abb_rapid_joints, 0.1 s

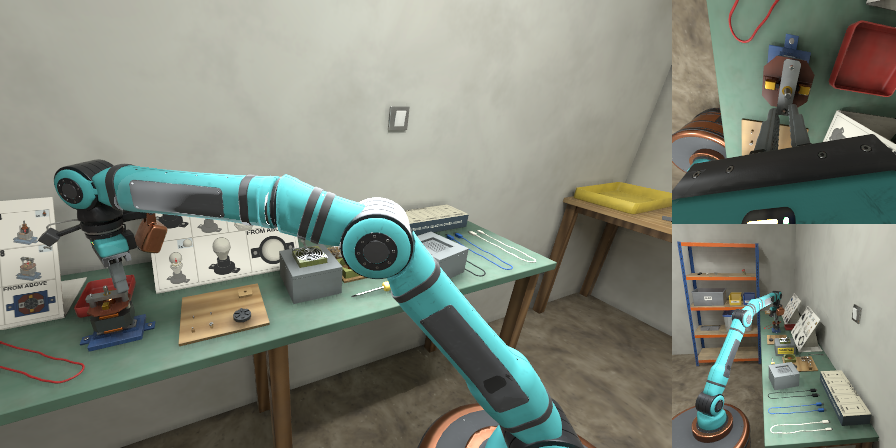R joints -38 36 52 0 92 127, 797 578 129, 0 0 -100, 100 3 0, 15. Camera 63 644 521, 66 -65 -39, -69 -72 2
MoveAbsJ [-38.2,36.0,52.0,-0.1,91.9,126.6], vmax, fine, tool0;
g_MoveTo 15.0;

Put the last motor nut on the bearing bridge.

MoveAbsJ [-38.0,32.9,54.8,-0.1,89.4,115.4], vmax, fine, tool0;
